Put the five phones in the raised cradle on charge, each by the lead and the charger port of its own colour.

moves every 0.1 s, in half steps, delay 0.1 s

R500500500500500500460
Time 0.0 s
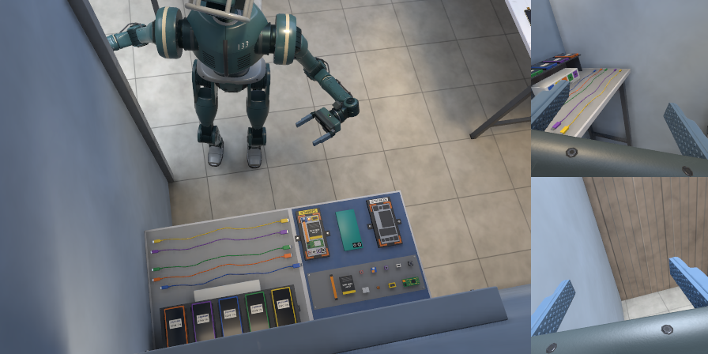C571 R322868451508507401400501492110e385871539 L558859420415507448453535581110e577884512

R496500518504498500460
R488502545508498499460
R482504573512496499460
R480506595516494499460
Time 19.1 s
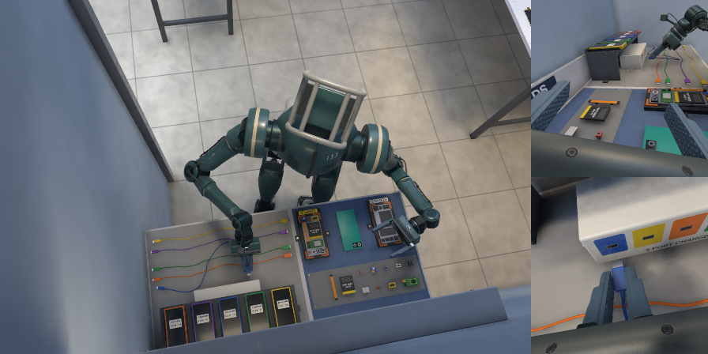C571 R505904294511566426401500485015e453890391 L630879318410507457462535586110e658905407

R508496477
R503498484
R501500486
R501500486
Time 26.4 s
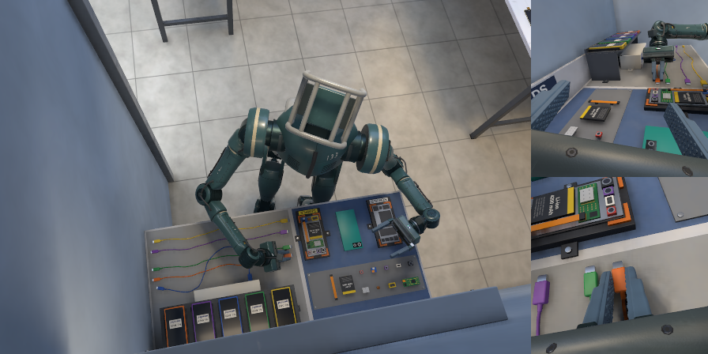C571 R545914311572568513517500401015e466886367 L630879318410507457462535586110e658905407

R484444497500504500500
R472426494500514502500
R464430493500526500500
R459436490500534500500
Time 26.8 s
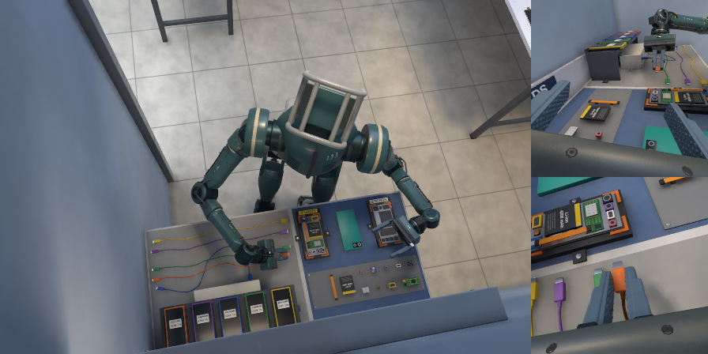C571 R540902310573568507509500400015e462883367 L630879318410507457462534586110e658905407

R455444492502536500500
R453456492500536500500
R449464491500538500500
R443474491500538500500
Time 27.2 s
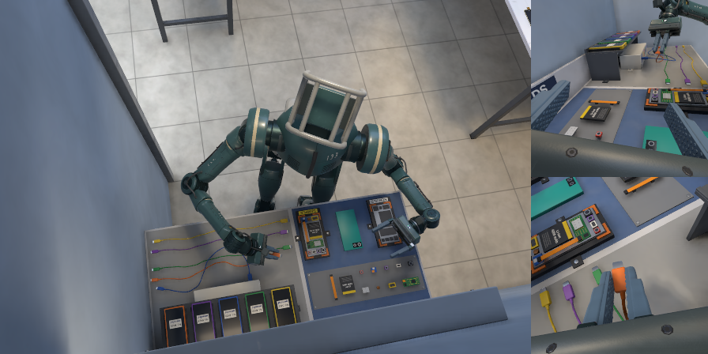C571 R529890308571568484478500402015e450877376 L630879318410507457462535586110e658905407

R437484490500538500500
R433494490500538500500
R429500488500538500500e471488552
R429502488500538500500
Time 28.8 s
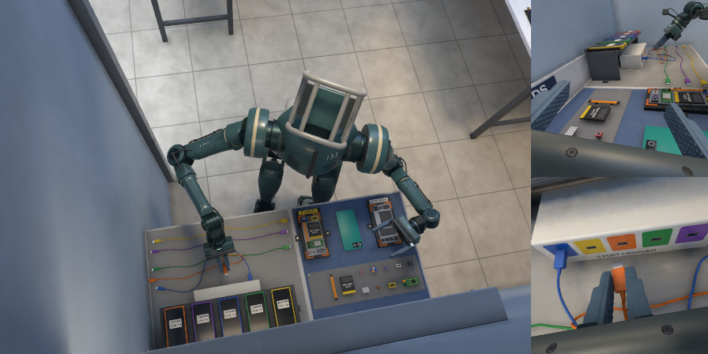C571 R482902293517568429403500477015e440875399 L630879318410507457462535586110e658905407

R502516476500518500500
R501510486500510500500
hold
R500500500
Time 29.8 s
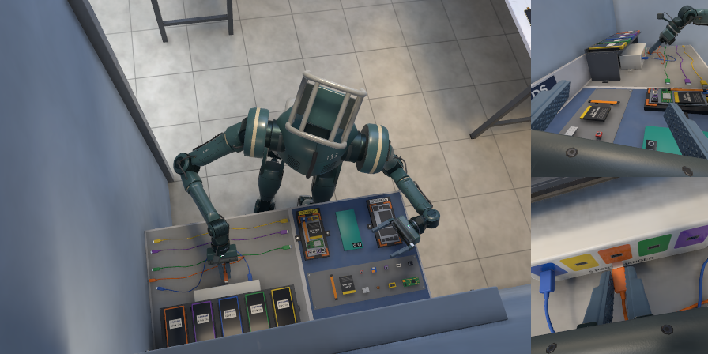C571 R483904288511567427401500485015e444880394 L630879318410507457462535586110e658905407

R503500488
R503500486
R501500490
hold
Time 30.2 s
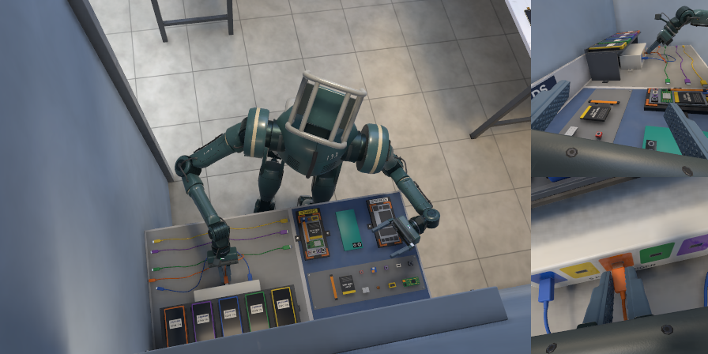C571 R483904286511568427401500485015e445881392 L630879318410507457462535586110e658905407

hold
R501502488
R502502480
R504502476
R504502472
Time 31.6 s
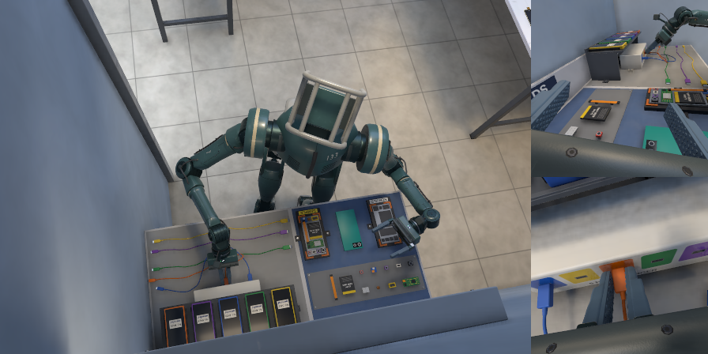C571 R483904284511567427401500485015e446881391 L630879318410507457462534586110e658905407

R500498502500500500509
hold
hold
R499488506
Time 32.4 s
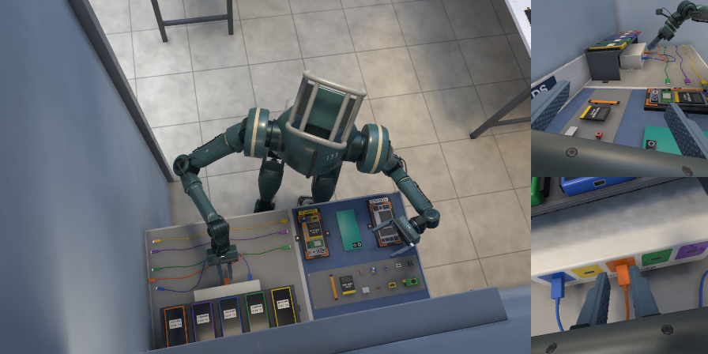C571 R484896289515567428402500479024e441876395 L630879318410507457462535586110e658905407

R531476539500466500500
R535482535500462500500
R537488531500462498500
R542490530500462498500
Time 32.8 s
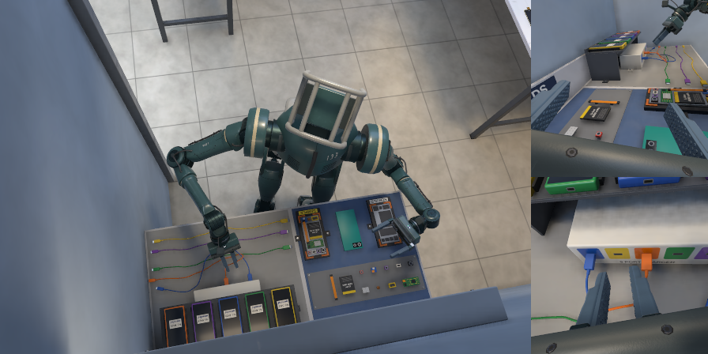C571 R491891298533568434411499454024e437870398 L630879318410507457462535586110e658905407

R546494526500464500500
R548496522500464500500
R551498519500462500500
R551500519500462500500
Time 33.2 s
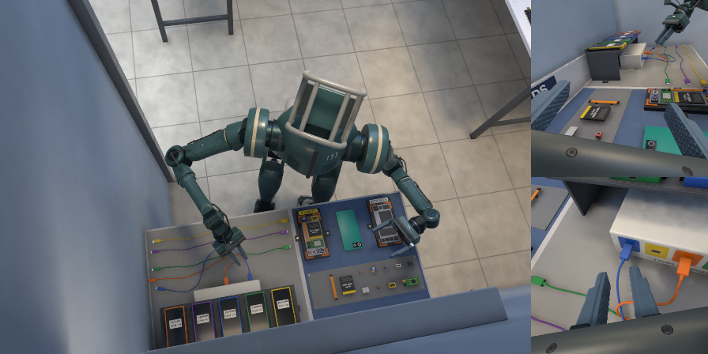C571 R500890303548568444425500434024e437870397 L630879318410507457462535586110e658905407

R550500521500464500500
R550500521500464500500
R550502521502462500500
R548502520502462500500
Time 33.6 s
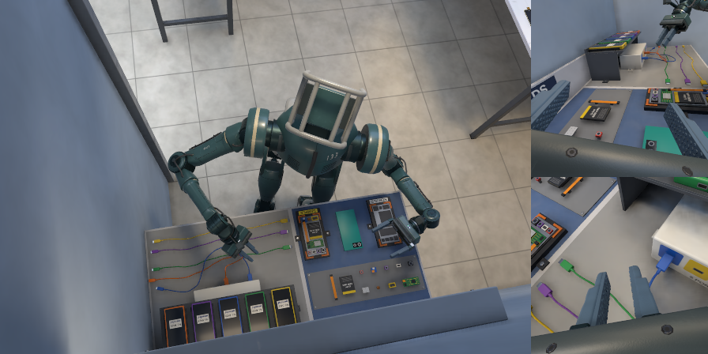C571 R511890307562568460446499416024e440873392 L630879318410507457462535586110e658905407

R548506522500464500500
R546510524500464498500
R544514524500464500500
R540520522500464500500
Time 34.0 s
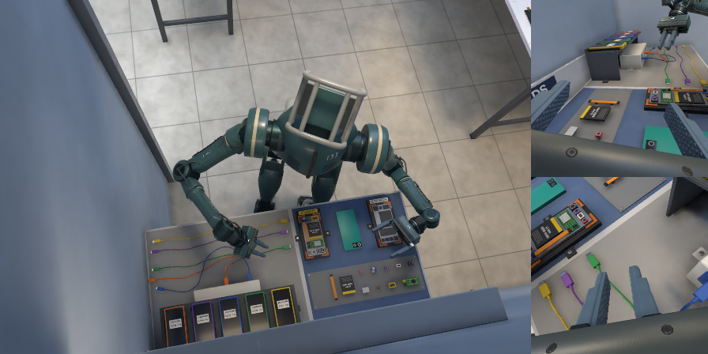C571 R522892312570568479471500404024e445876385 L630879318410507457462535586110e658905407

R536528519500464500500
R531534515500464500500
R525540510500464500500
R517538508500470500500
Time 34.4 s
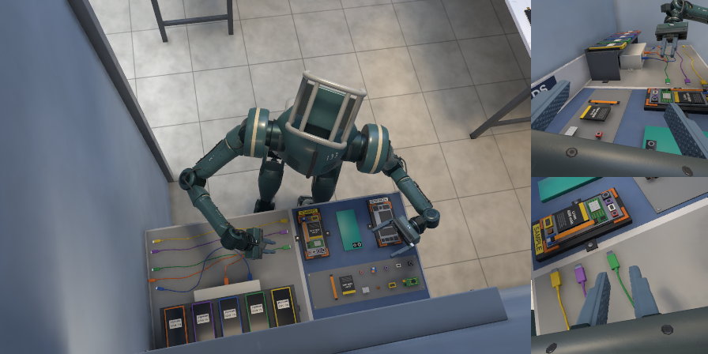C571 R530897316573568499499500400024e451880378 L630879318410507457462535586110e658905407

R512528505500478500500
R508518503500486500500
hold
hold
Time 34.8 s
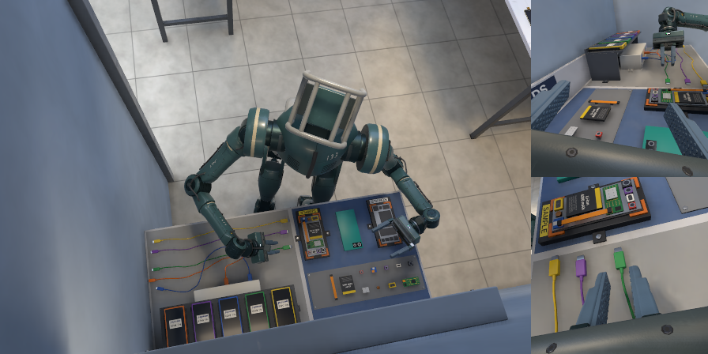C571 R533904317572568513517500401024e456882374 L630879318410507457462535586110e658905407

hold
R516512503
R532524505
R540528506500502502500
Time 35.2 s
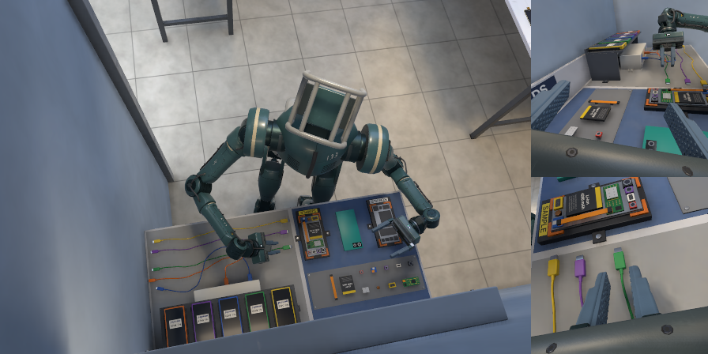C571 R535906318572568513517500401024e457884373 L630879318410507457462535586110e658905407

R536528505
R526524506
R516520503
R512520503
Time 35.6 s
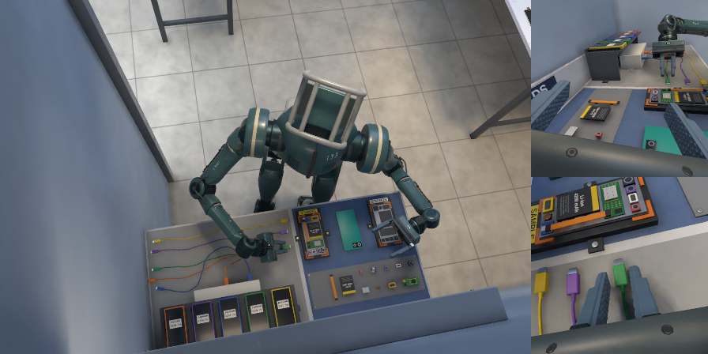C571 R542911319572569512516500401024e460886373 L630879318410507457462535586110e658905407

R510518501
R506510501
hold
R500502500500500500476
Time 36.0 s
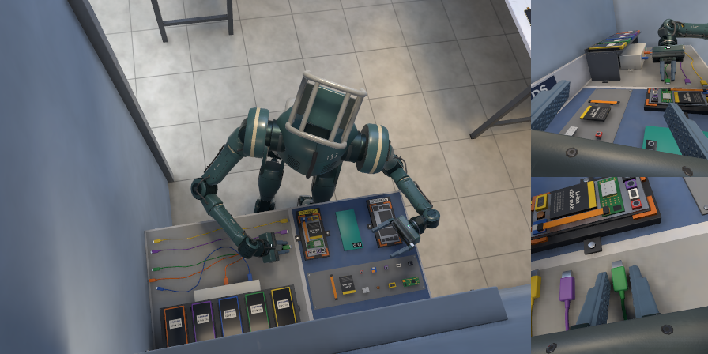C571 R543914319572569512516500401024e461887373 L630879318410507457462535586110e658905407

hold
hold
hold
hold
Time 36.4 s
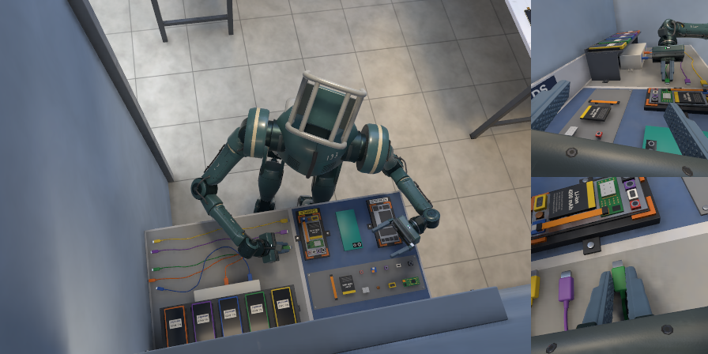C571 R543914319572569511516500401015e461887373 L630879318410507457462535586110e658905407

hold
R494474501
R484444499500504500500
R471426491500514500500
R459428490500524500500
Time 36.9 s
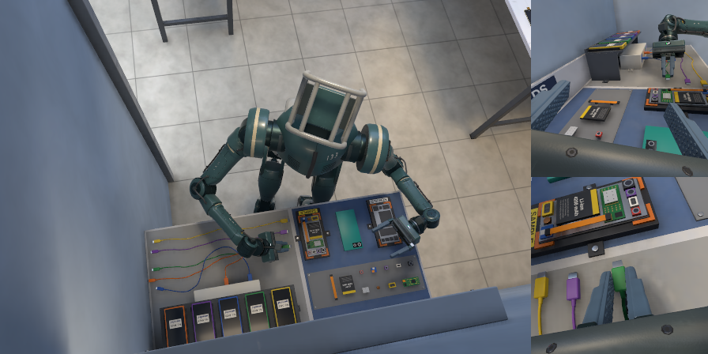C571 R542908319572569510515500401015e459885373 L630879318410507457462534586110e658905407

R451434488500532500500
R447444487502536500500
R443454485502538500500
R437464482500538500500
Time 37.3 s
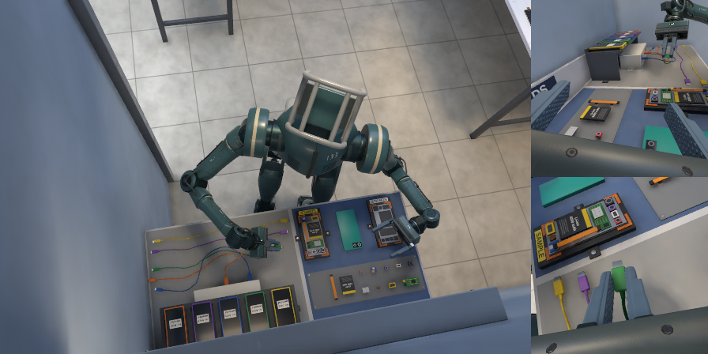C571 R530892316572569492488500401015e448877380 L630879318410507457462535586110e658905407

R433478480500536500500
R428488480500538500500
R426496479500538500500
R424498479500538500500
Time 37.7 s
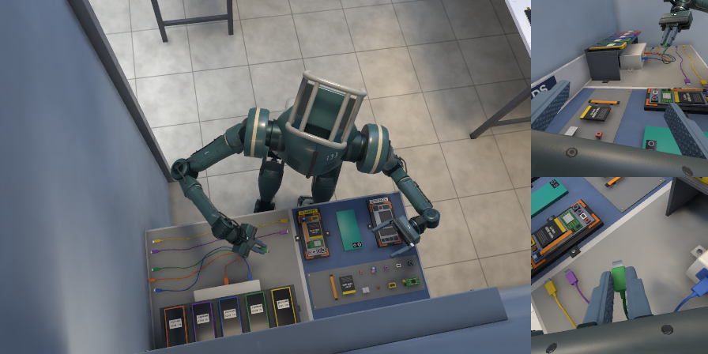C571 R515888312567569471460500408015e440871390 L630879318410507457462535586110e658905407

R422500477500538500500
R422502477500538502500
R422502479500538502500
R422502479500538500500
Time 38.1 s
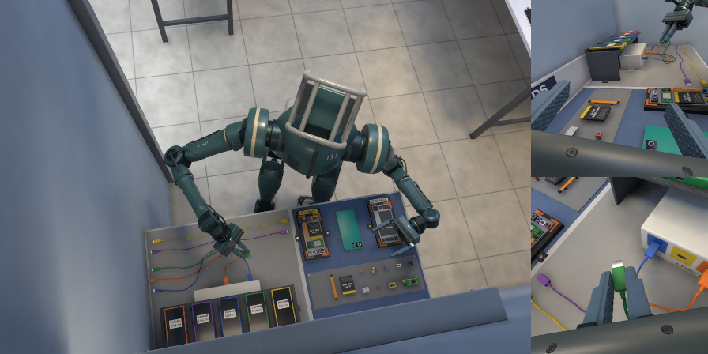C571 R498888307556569454436500423015e435865400 L630879318410507457462535586110e658905407

R424502479500538500500
R426506477500538500500
R432516474500538502500
R440528473500538502500
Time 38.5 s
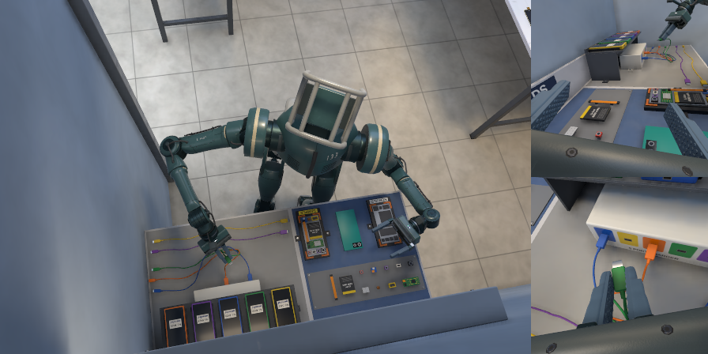C571 R483888303543568441419500442015e433861404 L630879318410507457462535586110e658905407

R452542470500538500500
R465552467500536500500
R477550464500532502500
R487542465500530502500
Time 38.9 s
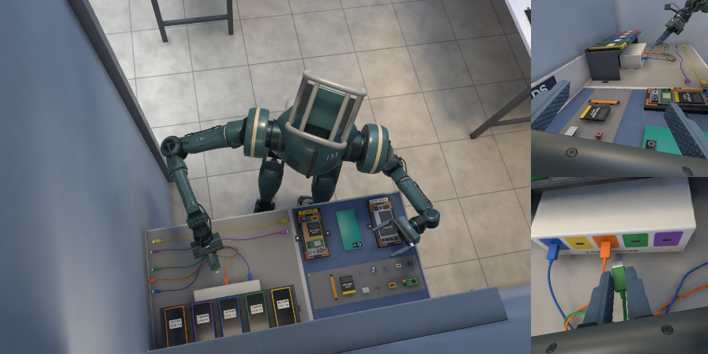C571 R472898295523568431405500469015e435867403 L630879318410507457462535586110e658905407

R495528467500524500500
R500520472500518500500
R502510482
hold
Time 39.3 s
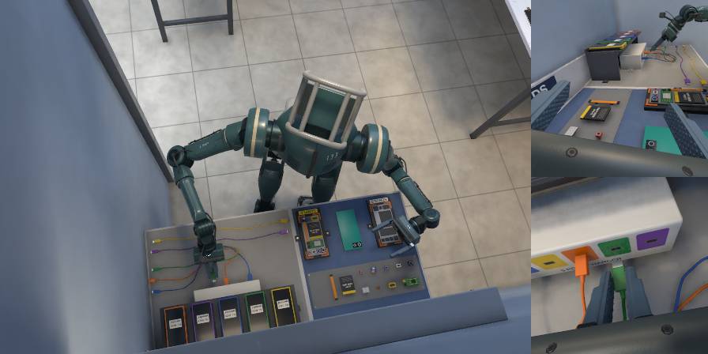C571 R471904289512569428401500484015e439873398 L630879318410507457462535586110e658905407

hold
hold
R501500494
R501498488
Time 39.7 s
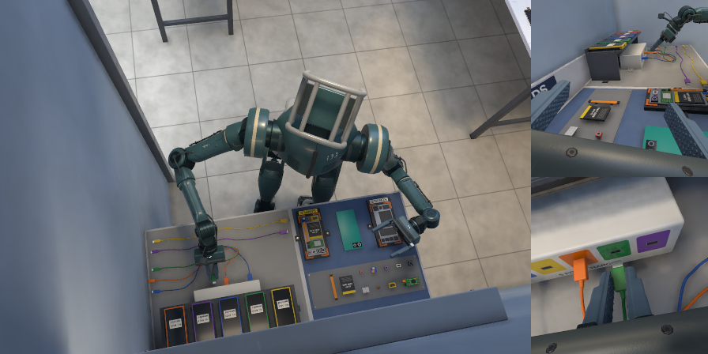C571 R471904288511569428401500485015e440874397 L630879318410507457462535586110e658905407

R501498488498500502500
R501500490
R503500488
R503500486
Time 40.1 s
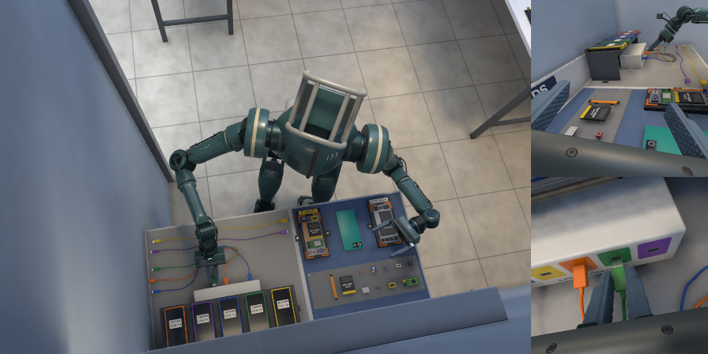C571 R471904285510568427401499485015e441875395 L630879318410507457462535586110e658905407

hold
R500500496
hold
hold
R501502490
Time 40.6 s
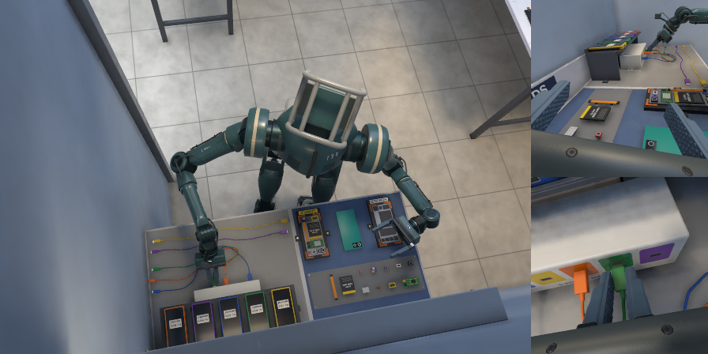C571 R472904284510568428401499485015e441876394 L630879318410507457462535586110e658905407

R502502482
R502504478500500500500
R502504478
R502504480
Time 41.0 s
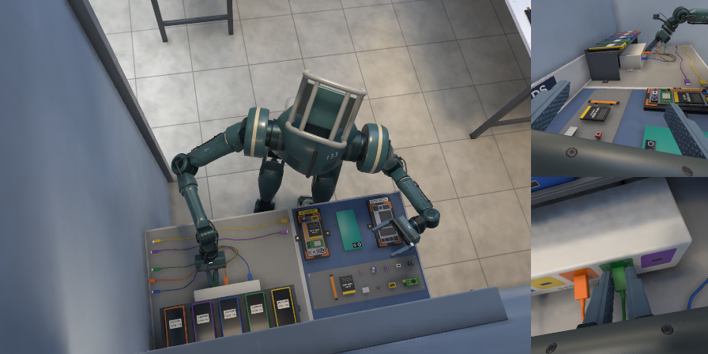C571 R472904282511569428401499484015e442876392 L630879318410507457462535586110e658905407

R501504484
R499502494
R498500502
R498500504
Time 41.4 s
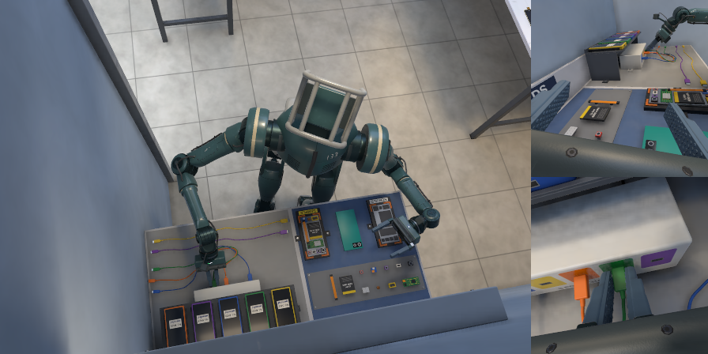C571 R472904282511568428401499485015e442876393 L630879318410507457462534586110e658905407

hold
hold
R500500502500500500510
R500500504500500500509
hold
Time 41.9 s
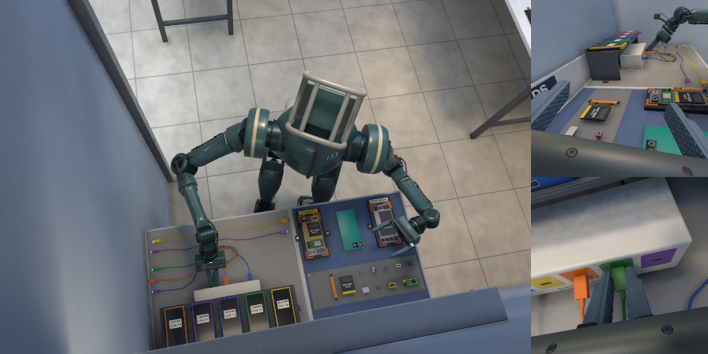C571 R472904283511568427401499485019e442876393 L630879318410507457462535586110e658905407

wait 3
R500500500
hold
hold
R501476512500498500500
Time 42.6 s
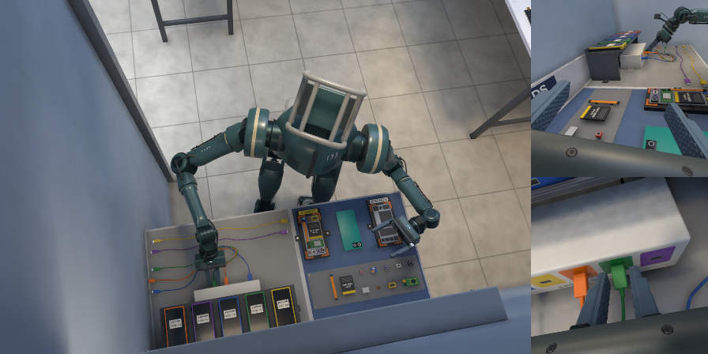C571 R472904283511568427401499485024e442876393 L630879318410507457462535586110e658905407

R502454526500494500500
R512452541500486500500
R526462548500476500500
R536472551500468498500
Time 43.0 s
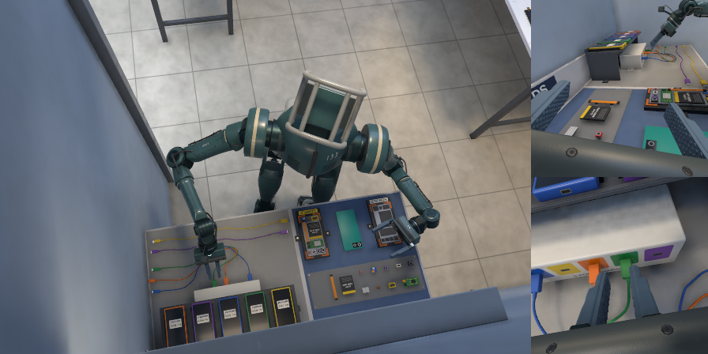C571 R474896290516568429403499477024e438871397 L630879318410507457462535586110e658905407

R540478550500464498500
R544484548500462500500
R546488546500462500500
R548492542500464498500
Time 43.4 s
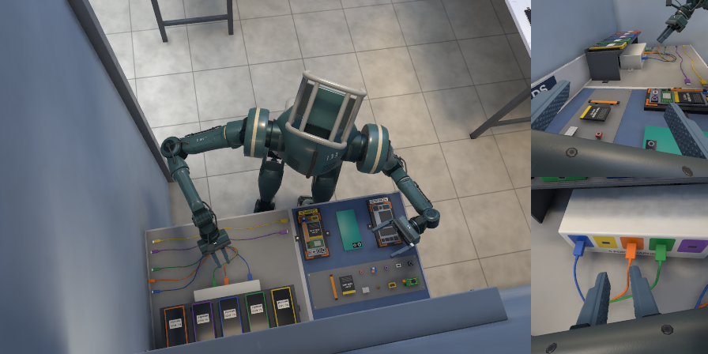C571 R484891302537568437414499449024e433862405 L630879318410507457462535586110e658905407

R555494541502464498500
R557496537502464500500
R557498537500464500500
R557500537500464500500
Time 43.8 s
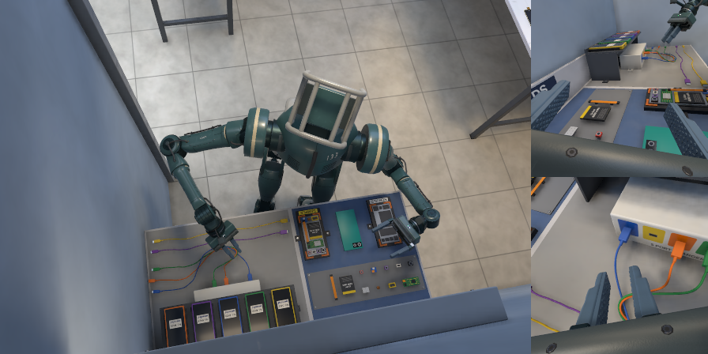C571 R496890311552569449431499428024e433862405 L630879318410507457462535586110e658905407

R557500537500462500500
R559500535500462498500
R557500535500464498500
R555502537500464500500
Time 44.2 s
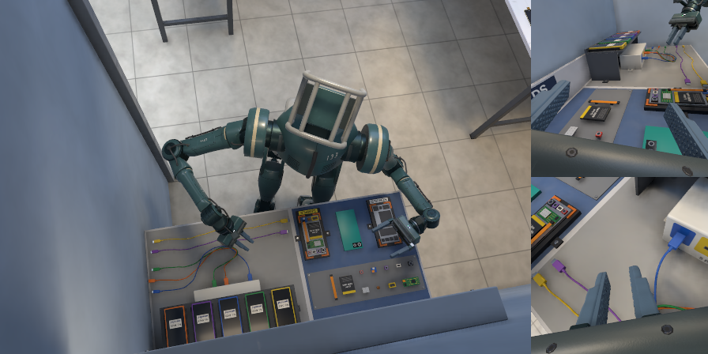C571 R509890319565568466454500411024e435866401 L630879318410507457462535586110e658905407

R555504539500464500500
R555508541500464500500
R553512539500464500500
R549520536502464500500
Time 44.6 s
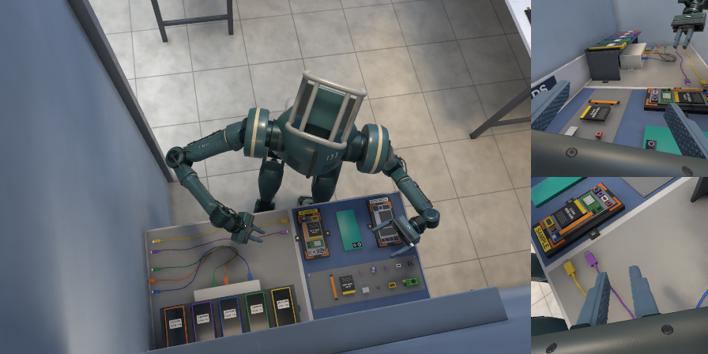C571 R519892326571569482476499403024e438870397 L630879318410507457462535586110e658905407

R543528532502464500500
R536538523500466500500
R529544515500468500500
R523538508500474498500
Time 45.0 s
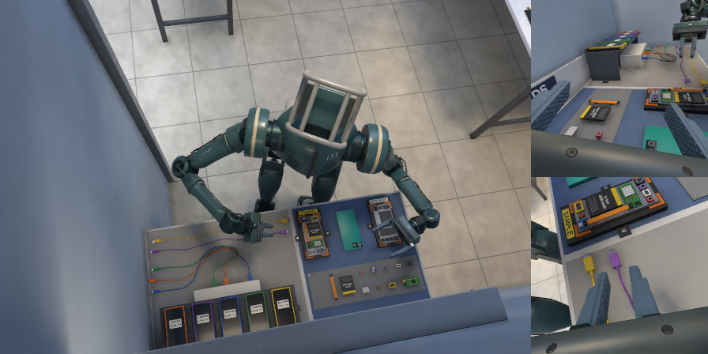C571 R528899333572569502503500400024e443876390 L630879318410507457462535586110e658905407

R516528503500482498500
R506514503500490500500
R500504500
R500500500
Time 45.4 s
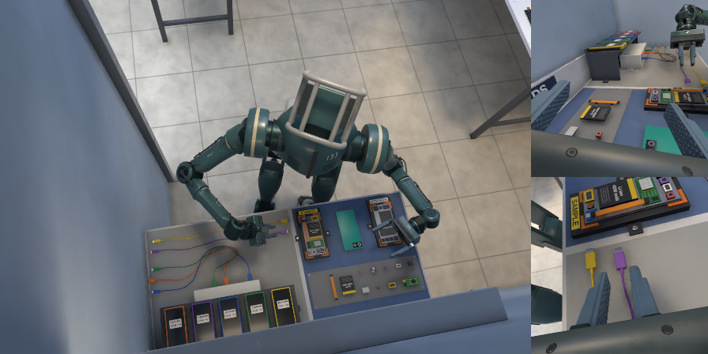C571 R531904333572569511515500401024e447880387 L630879318410507457462535586110e658905407

hold
R504502500
R516512501
R532522505
R538528505500502502500
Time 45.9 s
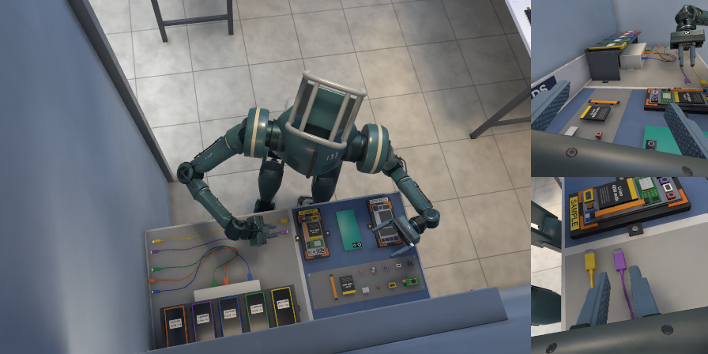C571 R533906334572569511515500401024e449882386 L630879318410507457462535586110e658905407

R536528505
R524526504
R516522501
R512518501
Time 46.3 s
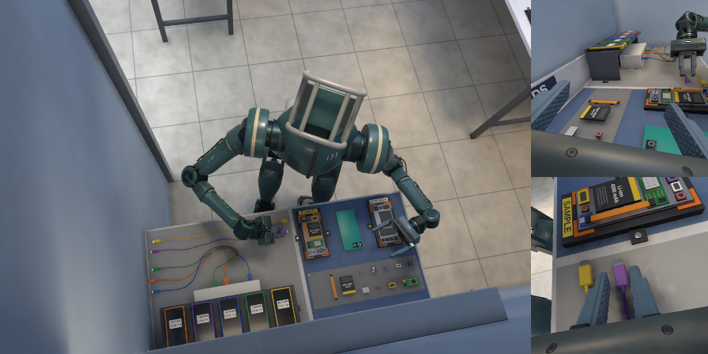C571 R539911335571569510514500401024e451885385 L630879318410507457462535586110e658905407

R510516501
R506510501
hold
hold
